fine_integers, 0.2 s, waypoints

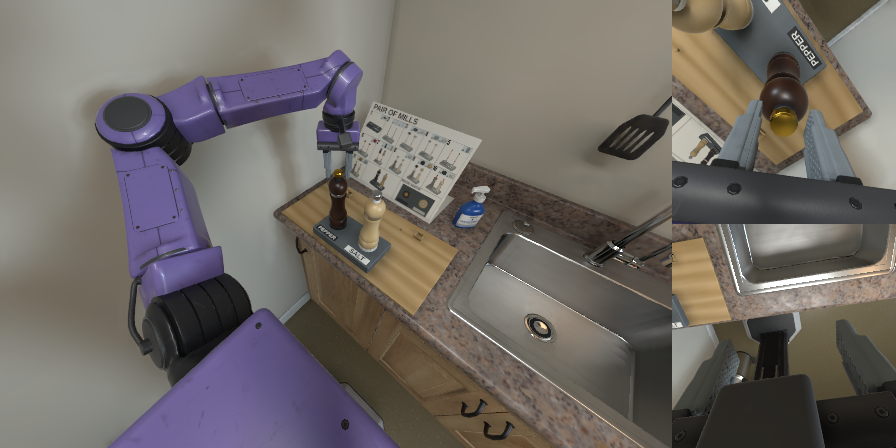R 552 -199 487, 0 0 -100, 0 -100 0, 94. L 483 370 254, 0 0 -100, -61 79 0, 41. Base. Head 41 49. Camera 109 52 603, 50 43 -75, 66 -75 0
55247,-19926,48666,31411,16,36,9400,48322,36954,25377,10204,-29712,9,4052,0,0,0,7161,8493

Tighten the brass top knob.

55243,-19943,48665,31412,16,35,9400,48199,36981,28957,10333,-29665,10,4052,0,-3,1,7158,8490
